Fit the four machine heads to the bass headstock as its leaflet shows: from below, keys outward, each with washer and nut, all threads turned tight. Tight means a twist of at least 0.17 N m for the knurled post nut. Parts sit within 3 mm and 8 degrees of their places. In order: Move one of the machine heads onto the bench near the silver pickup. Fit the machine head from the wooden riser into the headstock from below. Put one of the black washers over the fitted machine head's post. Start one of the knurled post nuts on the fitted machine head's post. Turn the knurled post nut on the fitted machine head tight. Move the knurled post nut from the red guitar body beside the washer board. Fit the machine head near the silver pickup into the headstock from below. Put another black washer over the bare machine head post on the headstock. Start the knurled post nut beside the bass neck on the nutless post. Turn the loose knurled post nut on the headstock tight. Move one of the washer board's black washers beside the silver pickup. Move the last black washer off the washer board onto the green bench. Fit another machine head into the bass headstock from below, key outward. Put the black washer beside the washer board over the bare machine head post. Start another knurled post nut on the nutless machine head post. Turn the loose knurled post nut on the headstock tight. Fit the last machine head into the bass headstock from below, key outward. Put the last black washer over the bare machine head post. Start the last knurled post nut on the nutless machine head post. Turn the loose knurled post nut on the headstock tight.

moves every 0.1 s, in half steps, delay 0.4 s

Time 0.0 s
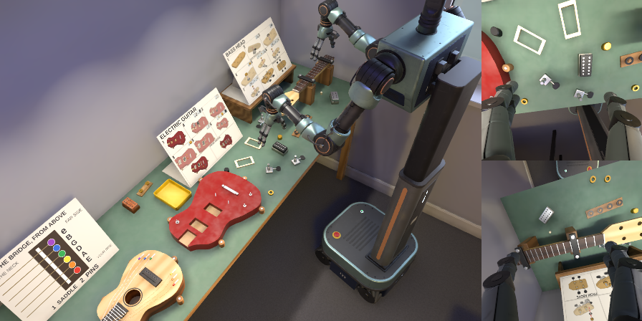C548 R586792692500600500425500434126t500425646i512574647m488574647e639761638 L516828582500600500575500566126t500575645i512426647m488426647e567783522

R503498499 L503498499
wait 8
Lt500499500i500498499m500498499
Lt500502498i500485493m500485493
Lt500488504i500481490m500481490
Lt500474508i500482489m500482489
Lt500474507i500486490m500486490
Lt500470503
Lt500469499
Lt500471498
Lt500473496
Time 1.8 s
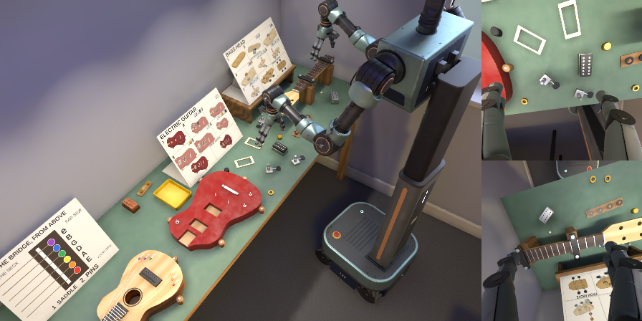C548 R586792692500600500425500434126t500425646i512574647m488574647e639761638 L516828582500600500575500566126t500558651i512407636m488407636e567783522

Lt500474494
Lt500474491
Lt500475488
Lt500481488
Lt500487489
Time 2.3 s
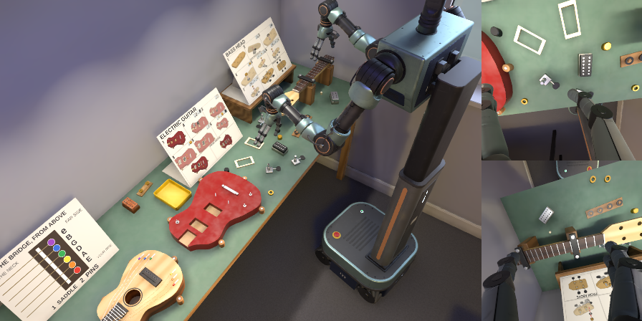C548 R586792692500600500425500434126t500425646i512574647m488574647e639761638 L516828582500600500575500566097t500514650i512400631m488400631e567783522

Lt500491489
L503496499t500493489
L504496499t500494488
Lt500495487
Lt500496486
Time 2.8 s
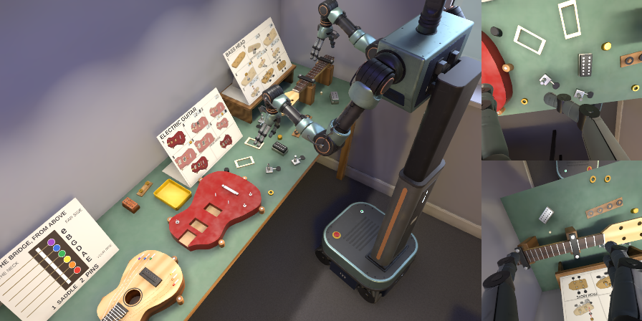C548 R586792692500600500425500434126t500425646i512574647m488574647e639761638 L516828582500600500575500566065t500482633i512400631m488400631e567783522

Lt500497486
Lt500498490
R501498504501500503500t500508500i500492500m500492500
R498498514507500504500t500512500i500488500m500488500
R496500520509500505500t500511500i500489500m500489500 Lt500500501
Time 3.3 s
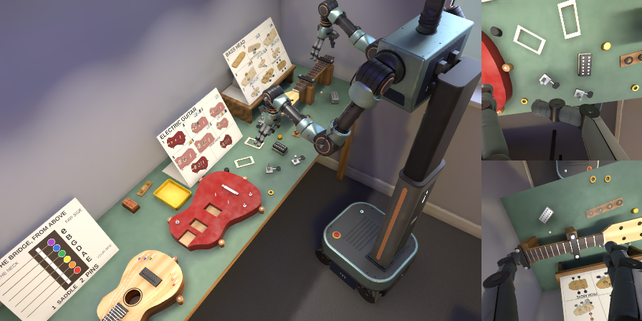C548 R586792692500600500425500434126t500425646i512574647m488574647e639761638 L516828582500600500575500566056t500473613i512400631m488400631e568783522

R498502518511500506500t500508499i500490499m500490499 Lt500500501
R508508515510498503500t500507500i500489500m500489500
R518516508508496501500t500506500i500489500m500489500
R532528504510494495500t500506500i500488500m500488500
R548542501514490490500t500507500i500489496m500489496
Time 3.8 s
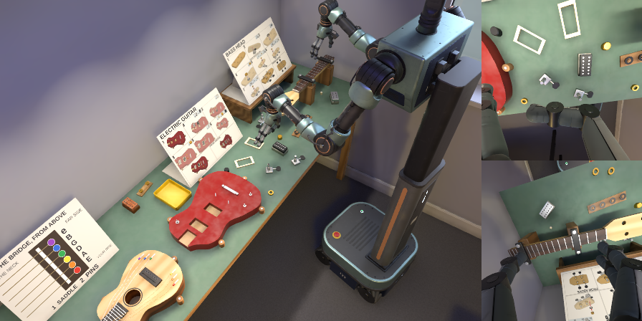C548 R585793695497600504425501434107t500437646i512561647m488561647e639761639 L516828582500600500575500566055t500472606i512400631m488400631e568783522

R568554499518484485500t500508499i500489491m500489491
R587562497521480480500t500508500i500487485m500487485
R601560493523478474500t500509497i500488488m500488488
R609554487523476469500t500509493i500489493m500489493
R613544482521476467500t500509489i500490497m500490497
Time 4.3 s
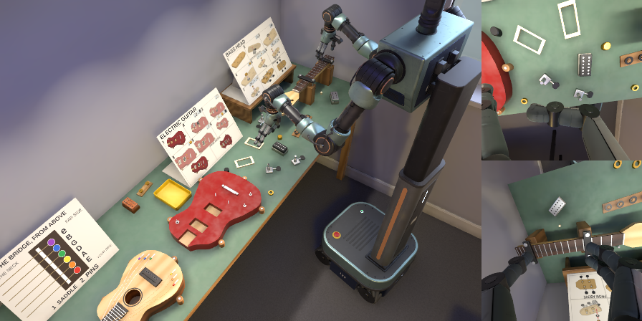C548 R593800697501599515430511430078t500447646i512543645m488543645e644766635 L516828582500600500575500566055t500472607i512400631m488400631e568783522

R614532480519476466500t500512487i500494499m500494499
R617520477518476464500t500511491i500496500m500496500
R618510473517478461500t500508495i500498500m500498500
R619500469514478458500t500506498
R616490466512478458500t500505500
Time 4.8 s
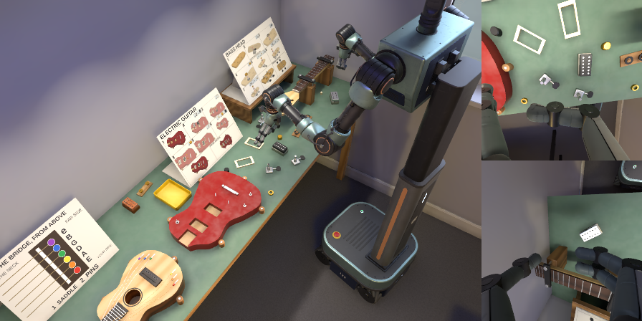C548 R621814695520591536453541422045t500463637i512525631m488525631e658781618 L516828582500600500575500566055t500472607i512400631m488400631e568783522

R608480466509478459500t500504500
R597474466509482461500
R583472470507486465500
R565474475505488470500 L501498498
R548478482503492478500
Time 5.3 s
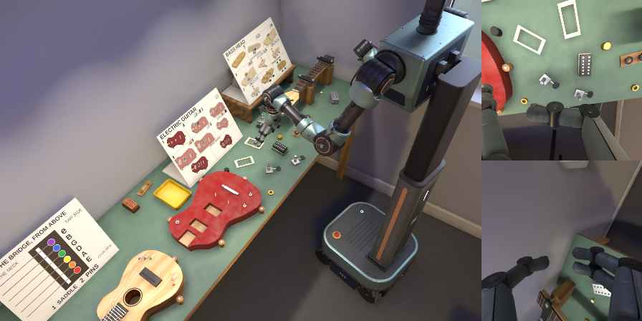C548 R652815688540574553489562422030t500475629i512522631m488522631e676788599 L516828582500600500575500566055t500472607i512400631m488400631e568783523

R532484487501494484500
R519490494
hold
hold
hold
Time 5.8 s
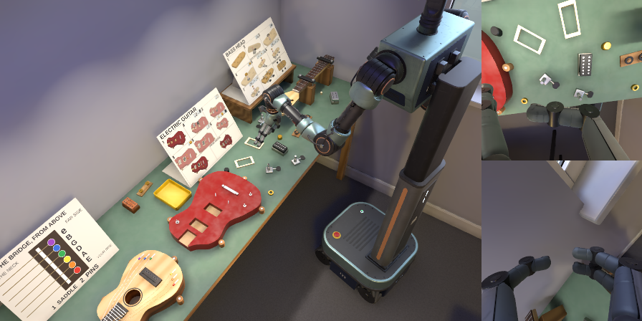C548 R670808682551560562515565425029t500476629i512522631m488522631e689787585 L516828581500600500575500566055t500472607i512400631m488400631e567783523

hold
hold
R503498497
hold
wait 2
B501502502
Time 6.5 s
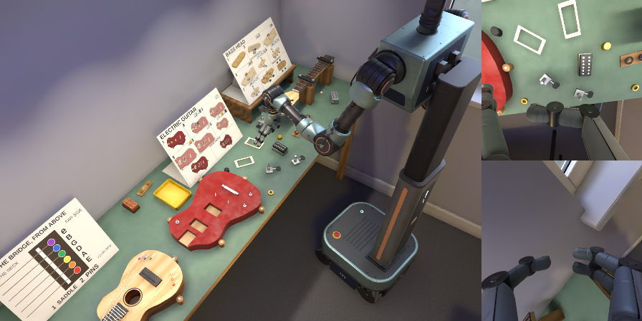C548 R671807681552558562517564425029t500476629i512522631m488522631e690787584 L516828581500600500575500566055t500472607i512400631m488400631e567783523

B503508509
B507517520
R497498497501500498500 B511526531
B514535541
B517543550
B519549557
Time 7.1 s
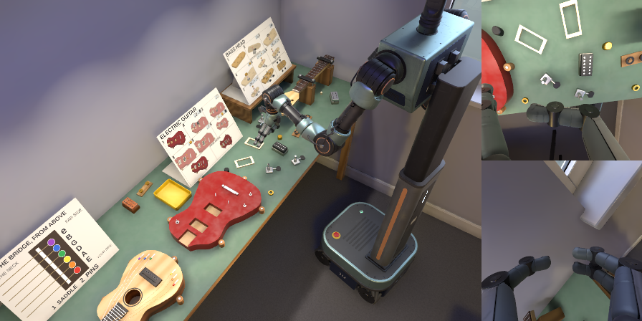C548 R670807681551559563518564425029t500476629i512522631m488522631e689787583 L515827580500600500574500567055t500472607i512400631m488400631e567783521

B521555564
B522559569
B523564574
B523565575
B523567578
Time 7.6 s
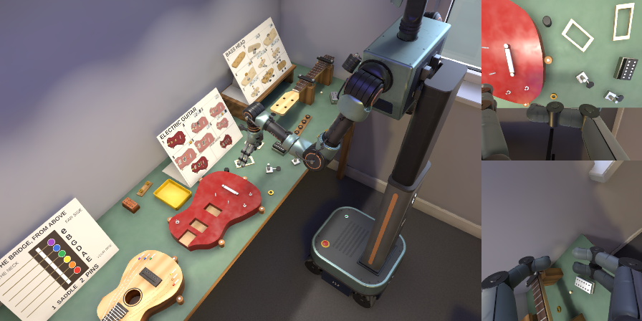C548 R628808674541558570530564429029t500476629i512522631m488522631e662787581 L491828550500600500563500578055t500472607i512400631m488400631e552783500

R502496494 B523565577
B523565576
B522560571
B521556566
B519550559
